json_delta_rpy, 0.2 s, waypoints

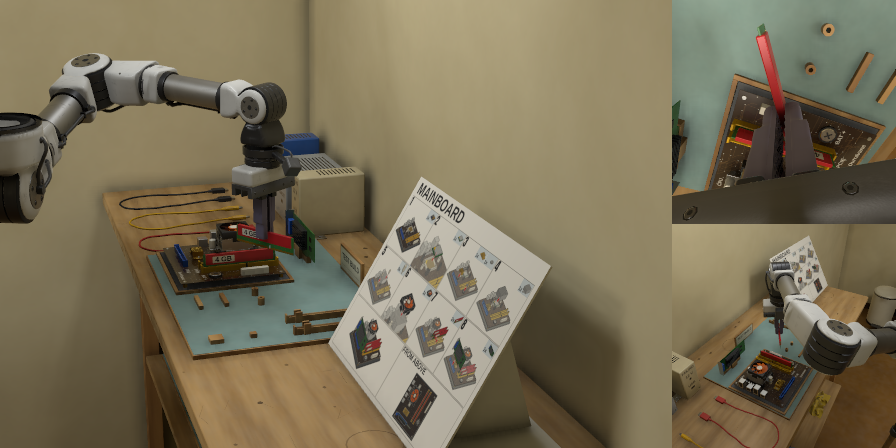R 667 44 117, 0 -1 -100, -83 -55 0, 5. Camera 226 -1751 728, 29 91 -31, 95 -30 0

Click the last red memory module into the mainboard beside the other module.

{"arm": {"position": {"x": -12.7, "y": 37.0, "z": -3.0}, "rotation": {"roll": 0.5, "pitch": 0.1, "yaw": 22.5}, "grip": 0.00}}
